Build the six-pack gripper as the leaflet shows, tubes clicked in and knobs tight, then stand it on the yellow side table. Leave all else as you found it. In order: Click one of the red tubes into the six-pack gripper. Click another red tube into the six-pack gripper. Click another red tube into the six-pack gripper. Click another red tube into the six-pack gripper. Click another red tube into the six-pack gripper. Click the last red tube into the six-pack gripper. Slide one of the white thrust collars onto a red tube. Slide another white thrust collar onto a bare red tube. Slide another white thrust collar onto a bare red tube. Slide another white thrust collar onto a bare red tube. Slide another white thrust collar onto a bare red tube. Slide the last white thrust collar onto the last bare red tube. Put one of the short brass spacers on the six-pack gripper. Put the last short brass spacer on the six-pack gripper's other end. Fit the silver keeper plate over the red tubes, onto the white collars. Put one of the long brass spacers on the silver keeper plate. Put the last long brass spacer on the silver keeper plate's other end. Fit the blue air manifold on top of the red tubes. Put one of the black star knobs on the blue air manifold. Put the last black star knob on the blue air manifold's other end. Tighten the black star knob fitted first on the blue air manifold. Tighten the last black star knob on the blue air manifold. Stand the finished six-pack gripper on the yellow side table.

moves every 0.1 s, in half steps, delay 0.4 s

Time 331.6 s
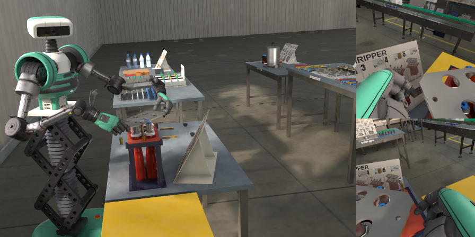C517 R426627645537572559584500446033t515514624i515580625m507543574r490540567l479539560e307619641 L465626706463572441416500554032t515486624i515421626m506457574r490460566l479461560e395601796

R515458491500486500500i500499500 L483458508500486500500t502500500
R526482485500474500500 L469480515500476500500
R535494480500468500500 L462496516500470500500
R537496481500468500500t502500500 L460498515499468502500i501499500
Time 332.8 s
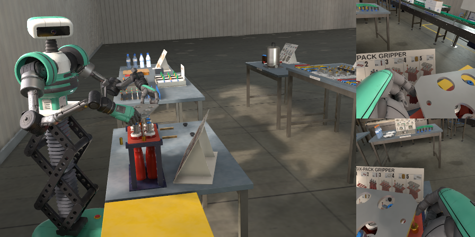C517 R439615641511572569599501483033t514514624i515579625m507543574r490540567l479539560e331608630 L452615709488572432401500517032t515486624i515421625m506457574r490460566l479461560e387607812

R530504500498478499500 L469506497500476500500
R519510502499484497500 L477512497500484500500
R507510503 L489510500500492500500
Lt501500500i500500499
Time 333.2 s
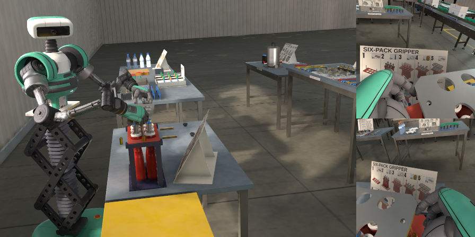C517 R448615640494571570600501508032t515514624i515579625m507543574r490540567l479539560e351600632 L443615709506572431400500492032t516486624i515420625m506457574r490460566l479461560e380614811

L498500499
R500498500
hold
L500498500t501500501i500500501
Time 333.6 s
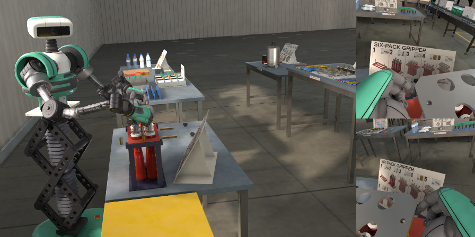C517 R451617641489572569599500515032t515514624i515579625m507543574r490540567l479539560e356597634 L441616709511572431401500484033t516486624i515420625m506457574r490460566l479461560e378616810

hold
R497500503 L500498504
R495500507 L499500506
R495502507 L500502504
R498502504 L499502502t501499499
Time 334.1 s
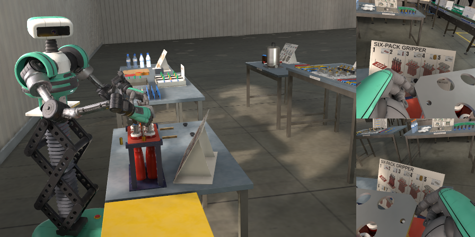C517 R451617641490572569599500515032t515514624i515579625m507543574r490540567l479539560e356597634 L441617709511572431401500485033t515486625i515420625m506457574r490460566l479461560e378616809

R500506500i500499500 L500506500
R500508500 L498510499i500501500
R497510501t501500500 L498510499
R497508501 L498508499
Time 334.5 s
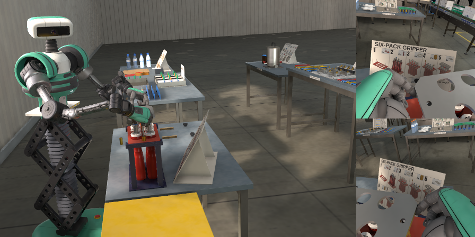C517 R450618641490572569599500515032t515514624i515579625m507543574r490540567l479539560e355598634 L441617710511572431401500485033t515486625i515420625m506457574r490460566l479461560e377616810

R500504500 L501504498
R501500498 L499502497
R500498500 L500500500
R498500504i501500500 L498500504i501500500
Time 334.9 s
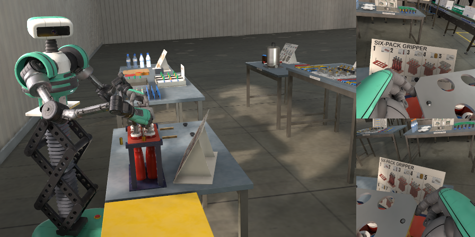C517 R450619641490572569599500515032t515514624i515579625m507543574r490540567l479539560e355598634 L441619710511572431401500485032t515486624i514421625m506457574r490460566l479461560e376617810

R498500505
R498500505 L498498505
Rt500501500 L498500504
R499502502 L499502502t502500501
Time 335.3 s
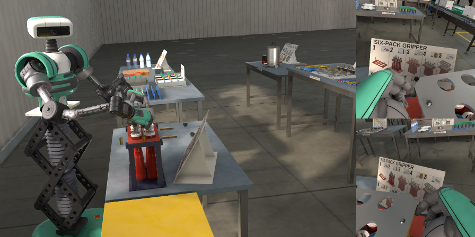C517 R450620641490572569599500515032t515514624i515579625m507543574r490540567l479539560e355598634 L441620709511572431401500485032t515486624i514421625m506457574r490460566l479461560e376617810

R499506502 L500508500e503496503
R499512502t501500500 L498512499
R499514502 L500516500
R499516502 L499516502t499500500
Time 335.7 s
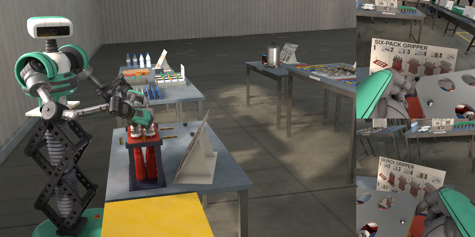C517 R450620642490572569599500515032t515515624i515579625m507543574r490540567l479539560e355599634 L441620710511572431401500485032t515486624i515421625m506457574r490460566l479461560e376617811

L499510502t499500499
hold
Ri499500500
hold
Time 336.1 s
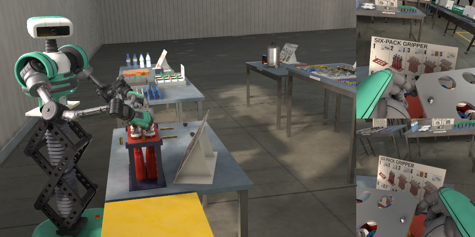C517 R450623642490572569599500515032t515515624i516579625m507543574r490540567l479539560e355599635 L441623710511572431401500485032t516486625i515421625m506457574r490460566l479461560e375617812

hold
R500490500 L500490500
R500482500 L500482500
R500476500 L500474500
R498476499 L500476500
R500474500 L500476500
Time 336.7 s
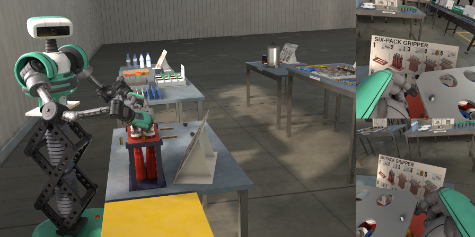C517 R450624642490572569599500515032t515515624i515579625m507543574r490540567l479539560e355600635 L441623710511572432401500485032t516486624i515421625m506457574r490460566l479461560e375617812

R499474502i501500500 L500476500
L498482499
hold
Rt501499500 Lt501500501
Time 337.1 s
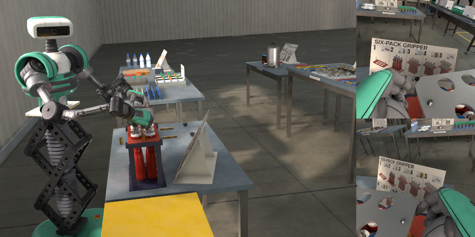C517 R450619642490572569599500515032t515515624i514579625m507543574r490540567l479539560e355598634 L441619710511572432401500484032t515486624i515421625m506457574r490460566l479461560e377616811

hold
hold
L497498501
L497498503t502500500
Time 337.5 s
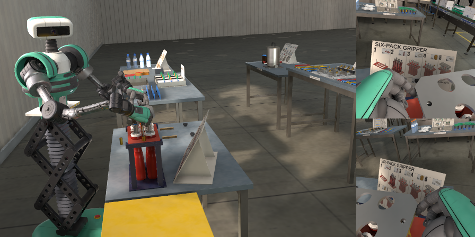C517 R450617642490572569599500515032t515514624i515579625m507543574r490540567l479539560e355598634 L441617710511572432401500484032t514486624i515421625m506457574r490460566l479461560e377616810

Li499500500
R498500504 L497502501
R498504504 L500506500
R497508501 L500510500
R497510501 L499510502i501500500
R499510502t502500500 L497508501t502500499
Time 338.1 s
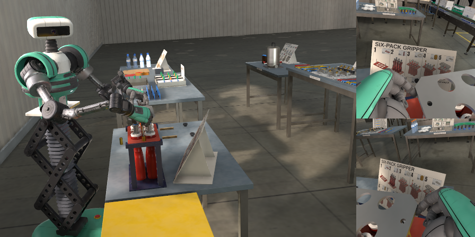C517 R450617642490572569599500515032t514514624i515579625m507543574r490540567l479539560e355598634 L441617710511572431401500485032t514486625i515421625m506457574r490460566l479461560e377616811

R500506500 L498504499
L499502497t503500499
Li501500500
R498500504t502500501 L499500502
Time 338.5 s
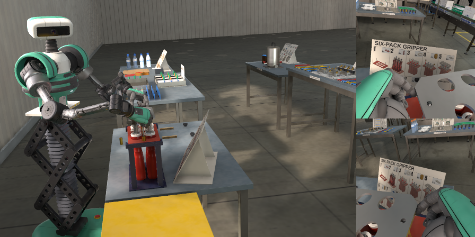C517 R450619642490572569599500515033t514514624i515579625m507543574r490540567l479539560e355599634 L441619710511572431401500485032t514486625i514421625m506457574r490460566l479461560e376617811

R498500505 L498498504t502500501
R497500507 L498498505
R498500504 L498500504
R498502504t502501500 L499502502
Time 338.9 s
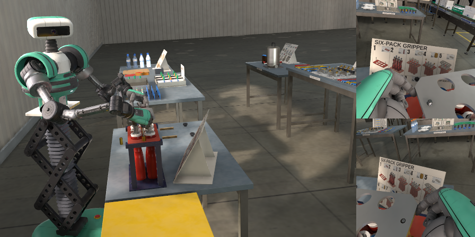C517 R450620642490572569599500515032t515514624i515579625m507543574r490540567l479539560e355599634 L441619710511572432401500485032t515486624i515421625m506457574r490460566l479461560e376617811

R498506504 L500508500
R498512504 L500512500
R499516502 L499516502
R499516502t501500499 L499516502t499500500
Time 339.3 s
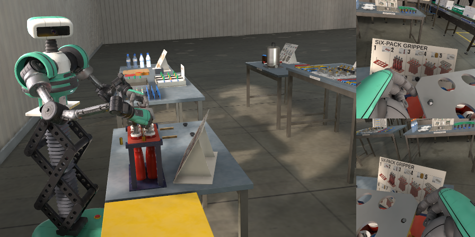C517 R450620642490572569599500515033t515514625i515580625m507543574r490540567l479539560e355599634 L441620710511572432401500485032t516486625i515420625m506457574r490460566l479461560e376617811

R499510502 Li499500500
Lt498500500
R500500500t499499500
hold
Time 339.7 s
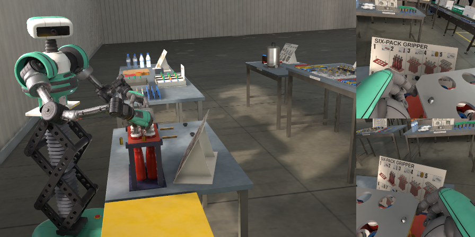C517 R450622642490572569599500515032t516515625i515580625m507543574r490540567l479539560e355600635 L441622710511572432401500485032t517486625i516421625m506457574r490460566l479461560e375618812

L500500500
R500494500 L500496500
R500486500 L500486500
R500478500 L500478500
R500474500 L500474500e513490501
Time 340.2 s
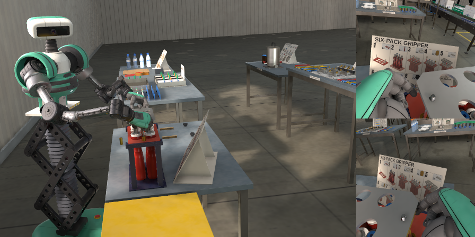C517 R450623642490572569599500515033t515514624i515579625m507543574r490540567l479539560e355600635 L441623710511572431401500485032t515486625i515420625m506457574r490460566l479461560e375618812

R499474502 L499476502
R499474502t501501500 L499476502
R499480502 L497478501t502500500
R497486501
